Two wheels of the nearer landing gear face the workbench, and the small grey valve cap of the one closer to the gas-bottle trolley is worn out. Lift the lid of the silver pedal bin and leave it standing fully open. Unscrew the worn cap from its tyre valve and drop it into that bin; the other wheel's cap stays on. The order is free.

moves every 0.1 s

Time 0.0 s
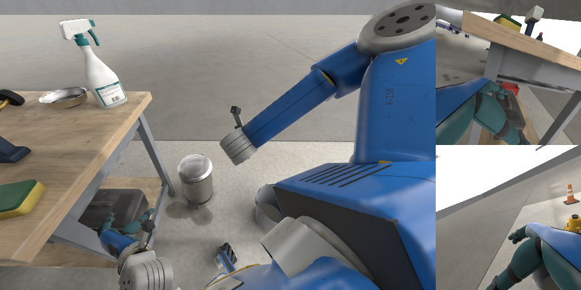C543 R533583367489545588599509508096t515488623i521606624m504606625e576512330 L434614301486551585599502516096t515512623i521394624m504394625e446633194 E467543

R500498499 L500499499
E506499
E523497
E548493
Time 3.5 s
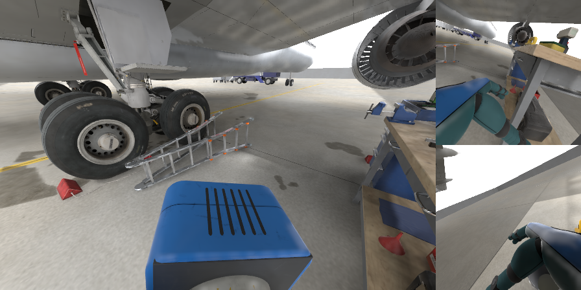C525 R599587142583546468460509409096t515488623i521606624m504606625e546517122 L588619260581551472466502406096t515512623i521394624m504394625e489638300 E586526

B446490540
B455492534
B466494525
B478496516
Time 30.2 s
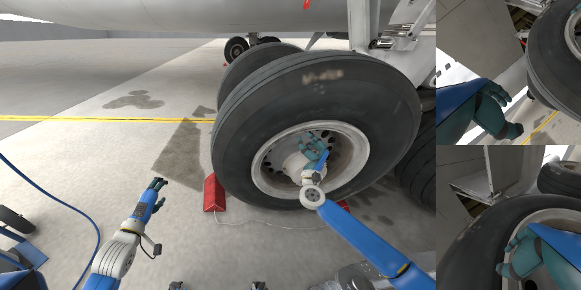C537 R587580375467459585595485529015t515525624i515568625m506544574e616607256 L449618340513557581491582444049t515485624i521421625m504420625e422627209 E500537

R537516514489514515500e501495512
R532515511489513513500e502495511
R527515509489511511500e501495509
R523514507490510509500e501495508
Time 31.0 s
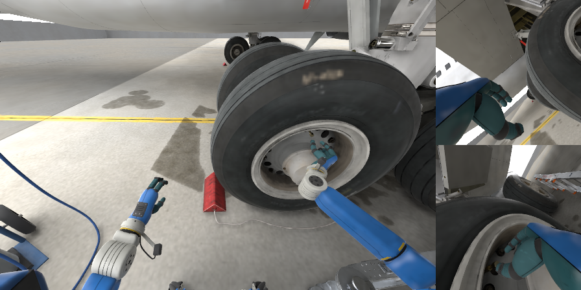C537 R608593382501477597599515502015t515525624i515568625m506544574e617603262 L449618340513557581491582444049t515485624i521421625m504420625e422627209 E500537

R504502500498502502500
R501500500499501501500
R500499500
hold
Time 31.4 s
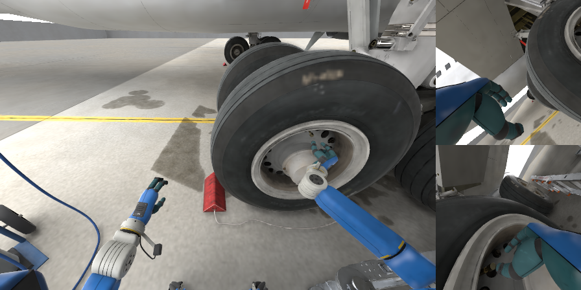C537 R609594382504479598599517500015t515525624i515568625m506544574e617603263 L449618340513557581491582444049t515485624i521421625m504420625e422627209 E500537

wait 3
R499498499
hold
hold
R498496508t500503500i500499500
R497495517t501508499i501494499m500500498
R497494523500499500500t500503500i500498500m500500501
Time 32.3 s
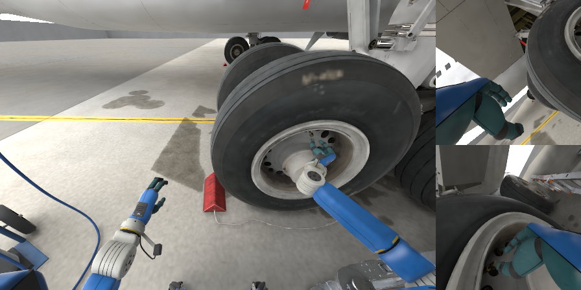C537 R609593386503479598599517500010t516529624i516565625m506543573e616603266 L449618340513557581491582444049t515485624i521421625m504420625e422627209 E500537

R497495522t500499500i500501500m500500501
R498494519i499503501
R497495516
R498496511500499499500
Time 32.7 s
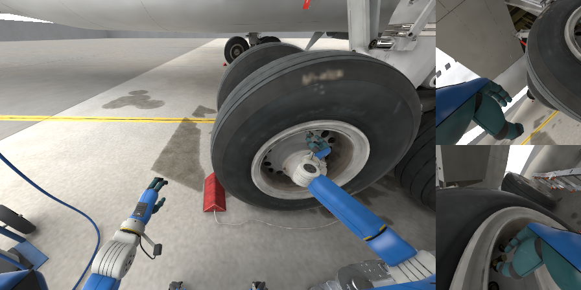C537 R608592393503479598599517501013t515527624i515568626m506543575e613603272 L449618340513557581491582444049t515485624i521421625m504420625e422627209 E500537

R499497508
hold
hold
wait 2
Rt500505500i500494500
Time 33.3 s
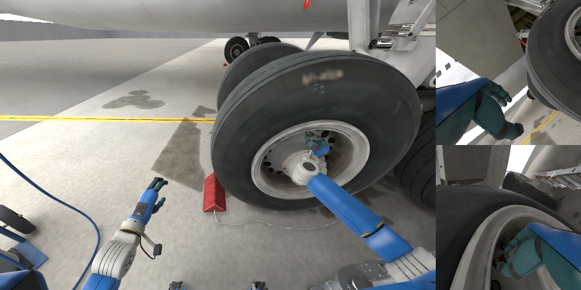C537 R608591395502479598599516502014t515527624i515568626m506543575e612603274 L449618340513557581491582444049t515485624i521421625m504420625e422627209 E500537

hold
Ri500494499
Rt500504500i501493499
Rt500503500i501494500
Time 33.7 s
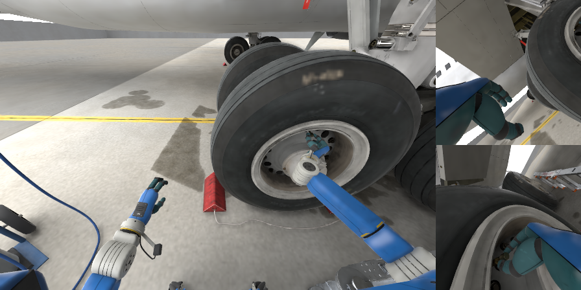C537 R608592395502479598599516502005t515532624i515561625m506543575e612603274 L449618340513557581491582444049t515485624i521421625m504420625e422627209 E500537

Rt500503500i500501500
Rt500499500i500499500
Rt501509497i502490496m500500498
Rt501518493i503480492m500500497
Rt502524490i504474488
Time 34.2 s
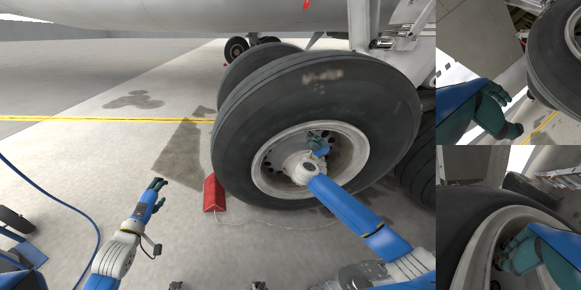C537 R608592395502479598599516502001t516535624i516559625m506544573e612603274 L449618340513557581491582444049t515485624i521421625m504420625e422627209 E500537

R499497499500503488500i504476489m500500497e501497504
R499498499500507467500m500500497
R499497499500511449500i502476489m500500497e502491510
R499497499500512442500t505522491m500500497
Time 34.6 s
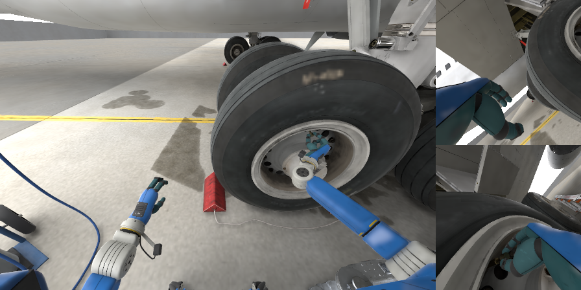C537 R608591395502479598595471492000t512536623i518558625m506544569e612601276 L449618340513557581491582444049t515485624i521421625m504420625e422627209 E500537

R499498499499513440500t507522491m500500497
R499498499499513440500e504485510
R499498499499512440500t507522491m500500497
R499498499499512440500
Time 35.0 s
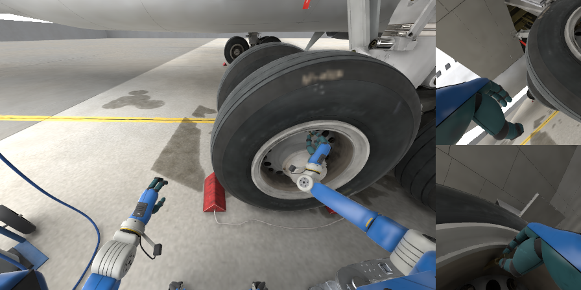C537 R608591395502479598543412480001t514535623i516558625m506544566e614596280 L449618340513557581491582444049t515485624i521421625m504420625e422627209 E500537

R499498499499512440500e510478507
R498498500499512441500t505523491i504477490m500501498
R498498500499512441500
R498498499499512441500
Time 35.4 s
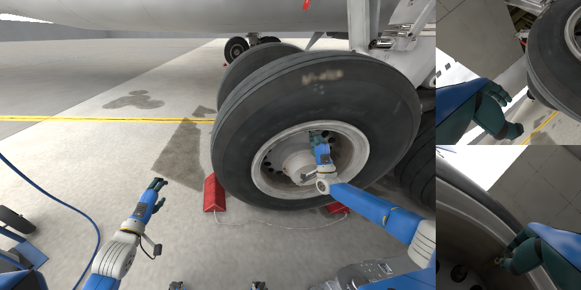C537 R608591395502479598465408481001t516535624i516558625m506545564e618587281 L449618340513557581491582444049t515485624i521421625m504420625e422627209 E500537

R498498499499512440500e520464494
R498498500499512440500
R498498500499513440500
R498498500498513440500
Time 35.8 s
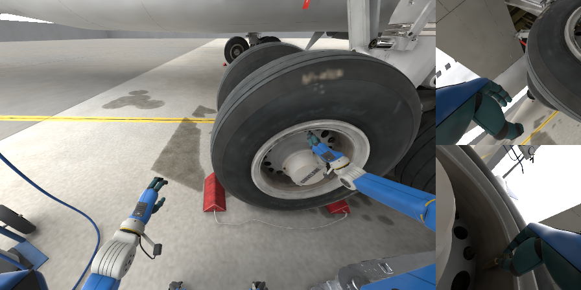C537 R608591395502478598408462494002t516534624i516558625m506545564e626573278 L449617340513557581491582444049t515485624i521421625m504420625e422627209 E500537

R499499500498513441500e515454485
R499499500498512441500
R499499500499512440500
R499499500499513441500
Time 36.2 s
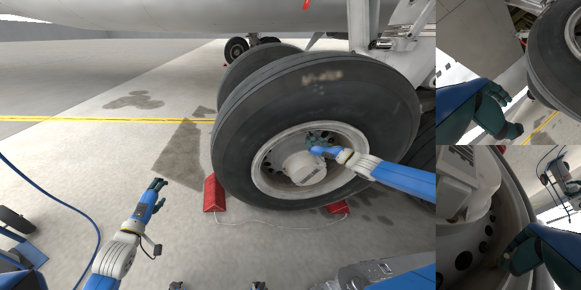C537 R608592395502478598409540510002t516534624i516557625m506545564e631557271 L449618340513557581491582444049t515485624i521421625m504420625e422627209 E500537

R499499500499513440500
R499499500498513441500
R500499500498513440500
R500499500499514440500
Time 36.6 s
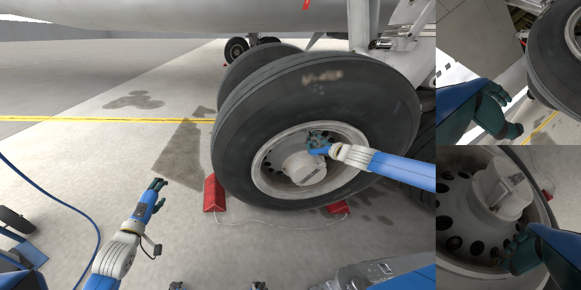C537 R608592395501479598467592520002t517534624i516557625m506545564e632551268 L449618340513557581491582444049t515485624i521421625m504420625e422627209 E500537

R500498499499511452500
R500498497500507474500
R500498497
R500498497500501499500
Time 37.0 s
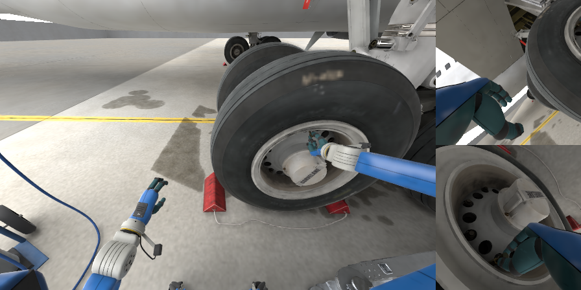C537 R608592394502479598501598521002t517535624i516558625m506545564e631551270 L449618340513557581491582443049t515485624i521421625m504420625e422627208 E500537

hold
Rt501523490m500500499
hold
Rt500518493i503482493
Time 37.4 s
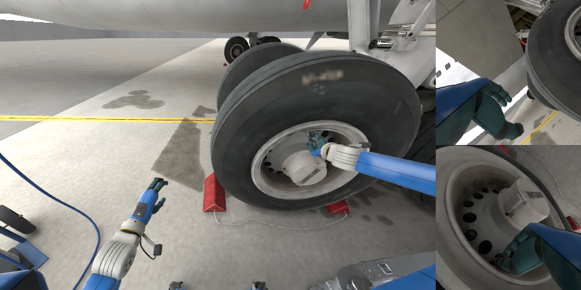C537 R608592394502479598502598521001t517535624i516558625m506545563e631550270 L449618340513557581491582443049t515485624i521421625m504420625e422627208 E500537

Rt500506498i501494498
Rt501499500i500501500m500500501
R499498499t501496500i500503500
R499498500t501495500i500504499
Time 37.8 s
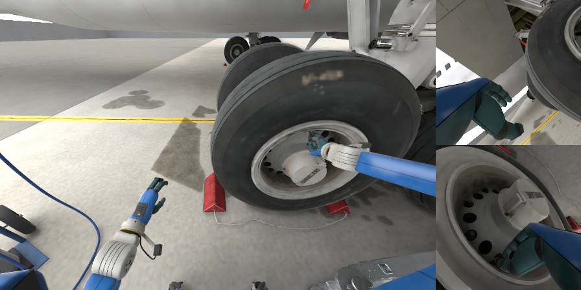C537 R608592394502479598502598521006t517533624i516561626m507545564e631550271 L449618340513557581491582444049t515485624i521421625m504420625e422627208 E500537

R500498501t499493500i499505499m500498503
R500499501t498495501i499505500m500499504
Rm500498505
R499497501500499504500t498497501i500501501m500500507
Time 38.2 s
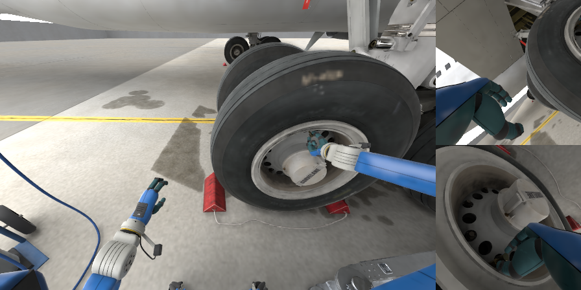C537 R608592395502479598501598521011t516529624i515567625m507543568e631551271 L449618340513557581491582444049t515485624i521421625m504420625e422627209 E500537

R499497501500495522500
R499497501501491543500t498497500
R500497501501488557500m500500502
R500497501501487561500t500496501m500500502
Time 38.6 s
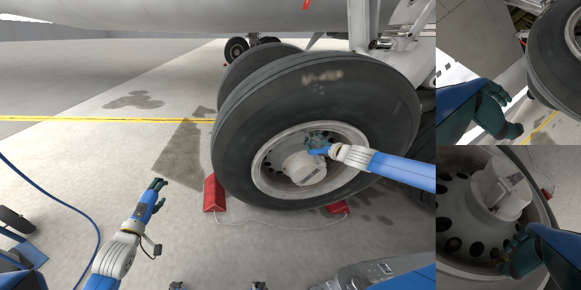C537 R608592395502479598447583519011t514528624i515567626m507543573e632551268 L449618340513557581491582444049t515485624i521421625m504420625e422627209 E500537

R500496500501487561500
R500497500501487561500t501496501e496518513
R500498499502487560500
R500498499502487560500t501501500
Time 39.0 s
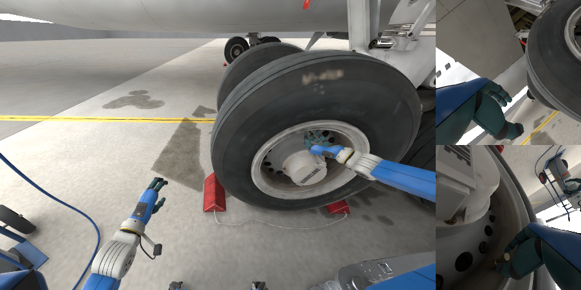C537 R608591395502480598402518506015t514525625i515566626m507543574e631556272 L449618340513557581491582443049t515485624i521421625m504420625e422627209 E500537

R500498499502487560500t501502500
R499498499502487560500
R499498499502487560500e482544518
R499499499502487560500
